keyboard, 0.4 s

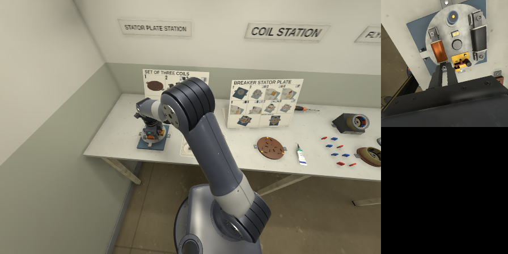R -193 616 407, 0 100 0, 8 0 100, 14. Base. Head 6 53. Camera 1530, 0 80 61, 100 0 0

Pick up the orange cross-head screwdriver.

> a1 r28
